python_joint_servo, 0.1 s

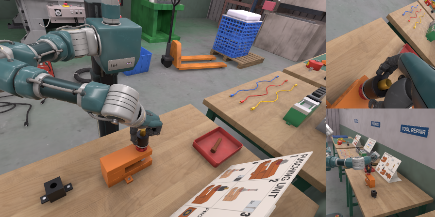R joints 101 47 -101 94 130 -69 -66, 498 -88 154, 0 -1 -100, -27 96 -1, 49, tips 14 15 124, 24 79 125, 6 79 125, -10 40 66, -21 39 59. Torso joints 645. Base. Camera 832 -311 593, -60 52 -61, 57 81 14
arm.servo_j([1.761, 0.813, -1.758, 1.647, 2.266, -1.211, -1.151])
arm.gripper.move(0.049)
arm.move_thumb(0.014, 0.015, 0.124)
arm.move_index(0.024, 0.079, 0.125)
arm.move_middle(0.006, 0.079, 0.125)
arm.move_ring(-0.010, 0.040, 0.066)
arm.move_little(-0.021, 0.039, 0.059)
torso.move(0.645)
base.move(0.000, 0.000, 0.000)

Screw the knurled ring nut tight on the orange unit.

arm.servo_j([1.713, 0.662, -1.707, 1.454, 2.324, -1.544, -1.580])
arm.move_index(0.024, 0.078, 0.125)
arm.move_ring(-0.010, 0.040, 0.065)
arm.move_little(-0.022, 0.039, 0.059)
torso.move(0.644)
